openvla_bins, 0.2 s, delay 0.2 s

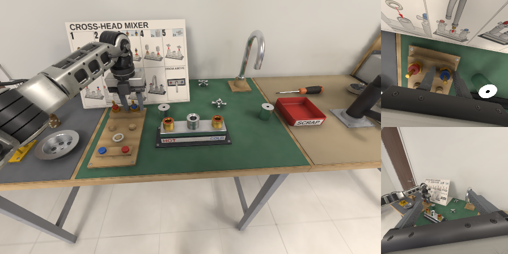R 312 -144 164, -63 -49 61, 77 -52 38, 110. L -202 -73 587, 0 72 69, 100 -4 5, 42. Base. Head -1 44. Camera 399, 0 -72 -69

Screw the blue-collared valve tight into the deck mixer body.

128 128 128 128 128 128 255 128 128 128 128 128 128 45 128 128 128 128 128
